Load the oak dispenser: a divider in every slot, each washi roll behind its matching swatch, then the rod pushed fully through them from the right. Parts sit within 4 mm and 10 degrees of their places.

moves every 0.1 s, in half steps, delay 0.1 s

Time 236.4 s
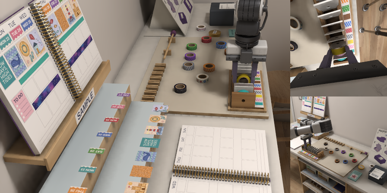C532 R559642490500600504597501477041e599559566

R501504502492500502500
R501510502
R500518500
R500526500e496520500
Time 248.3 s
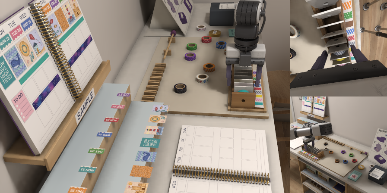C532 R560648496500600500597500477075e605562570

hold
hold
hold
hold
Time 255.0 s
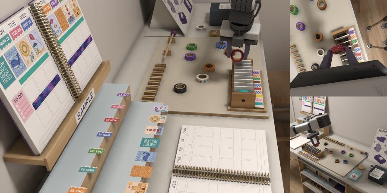C532 R560633513507592539595506468041e604549566

R508508433517486485500e410492421
R504508469507492492500
R502506490501498497500
hold
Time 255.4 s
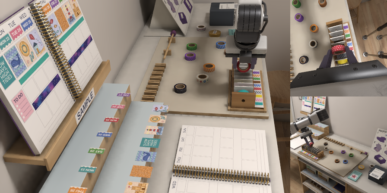C532 R562634501512586550597500477041e583548550

hold
hold
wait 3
R501510506500500500508
R503518510
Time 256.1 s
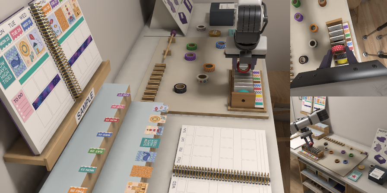C532 R561634501512586550597500477041e583548549

R503522505498500501500
R501520497495500503500
R499518494484500504500
R499514494473500505500
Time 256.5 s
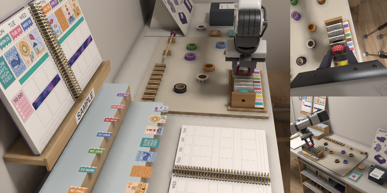C532 R562639502511587549597500477042e583551551

R497508495464500509500
R499504494461500511500
R500504496460500509500
R499504498463500508500
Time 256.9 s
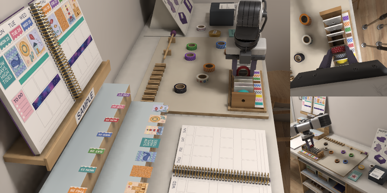C532 R562641501506596528597500477042e594554561

R499506498470500507500
R499508498477502507500
R500506500487502505500
R500502500
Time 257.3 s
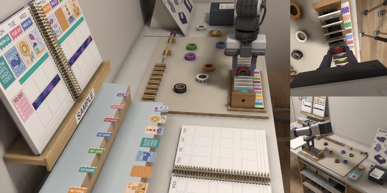C532 R562642501501600506597500477041e608560571

hold
hold
R501500502496500500500
R502502504494500501500
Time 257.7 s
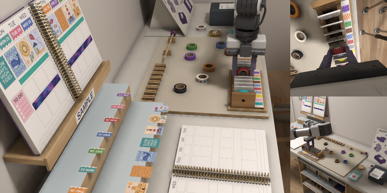C532 R562642501500600504597500476041e610560571

R502508504494500501500
R501516502
R500526500
R500530500
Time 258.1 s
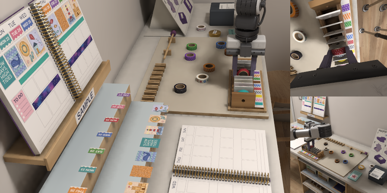C532 R562644501500600500597500476041e612562573

R500522500
hold
hold
hold
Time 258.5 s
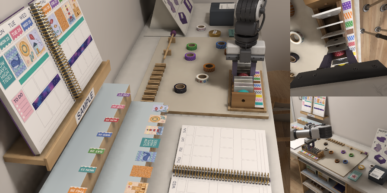C532 R562648501500600500597500477041e611564573

R500502500500500500534
hold
hold
hold
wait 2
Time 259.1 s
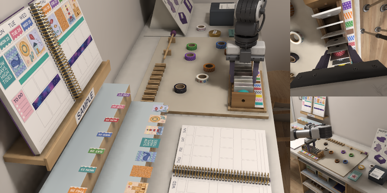C532 R562648501500600500597500477064e611564573

hold
hold
hold
hold
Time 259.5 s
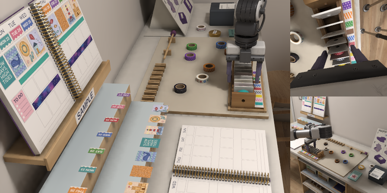C532 R562648501500600500597500477075e611564573

hold
hold
R498468501
R500438504
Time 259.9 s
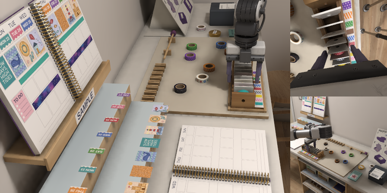C532 R562648501500600500597500477075e611564573

R501438515498500501500
R500460531494500501500
R497480564484500504500
R498490596476500506500
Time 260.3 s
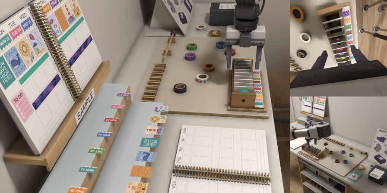C532 R562637505499600497597500477075e617559574

R499494615474500507500e638546528
R498494618474500507500
R500498617474500507500
R500500617472500508480
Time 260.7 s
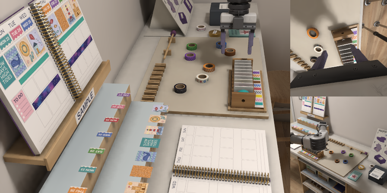C532 R561635529495597477597500477075e644567580

R500508617472500508500
R499518615474500507500
R498528614474500507500
R500534613474500507500
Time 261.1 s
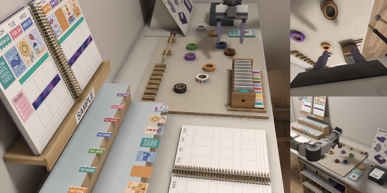C532 R561637554490590459597500476061e657578579

R500536613474498507500
R499536611476498506500
R498536605476500506500
R499534595478500505500
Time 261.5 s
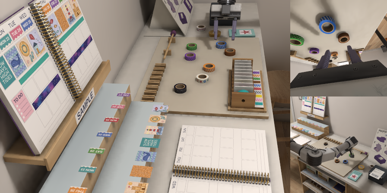C532 R561644577486580442597500477055e655588578

R499526564486500503500
R499518530
R499508507
hold
